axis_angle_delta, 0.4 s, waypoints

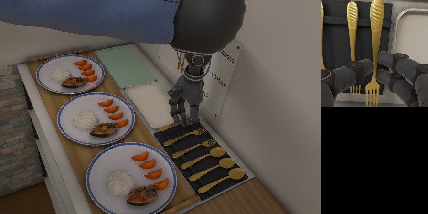R 723 -605 58, 0 0 -100, 45 89 0, 3, tips 0 -13 175, 15 13 177, -15 12 177. Base. Camera -2 -874 771, 67 34 -66, 54 -84 12

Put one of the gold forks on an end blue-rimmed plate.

position: -0.2 1.4 1.4; gripper: 0.0; thumb: 0.0 0.7 -0.3; index: 0.0 -0.8 -0.3; middle: 0.0 -0.7 -0.3
base: 0.0 0.0 0.0
